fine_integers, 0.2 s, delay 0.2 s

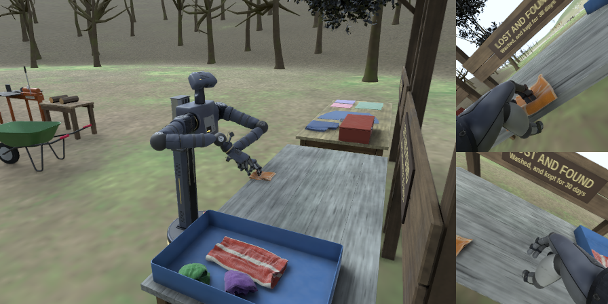R 516 -284 963, 8 26 -96, 100 1 9, 34, tips 15 22 124, 24 71 125, 6 71 125, -10 40 66, -22 39 60. L 451 -3 802, 43 1 -90, -90 0 -43, 47, tips 15 -16 125, 24 -77 125, 6 -78 125, -10 -40 66, -21 -39 59. Base. Camera 1160 -1661 1616, -45 82 -34, 88 47 -2
51551,-28416,96260,-20990,-21408,-3707,3445,1502,2202,12429,2393,7147,12534,611,7147,12516,-978,3989,6602,-2164,3932,5951,45075,-306,80156,-19737,19691,-4420,4688,1500,-1567,12453,2369,-7748,12532,641,-7761,12477,-985,-3991,6646,-2137,-3916,5929,0,0,0

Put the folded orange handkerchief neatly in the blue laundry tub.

51566,-28427,96197,-20987,-21401,-3696,3467,1527,2137,12461,2394,7129,12530,611,7138,12517,-982,3981,6602,-2147,3932,5954,45787,-355,80041,-19761,19717,-4401,4768,1513,-1544,12453,2366,-7737,12533,641,-7860,12578,-992,-3994,6659,-2153,-3889,5904,-2,0,-2
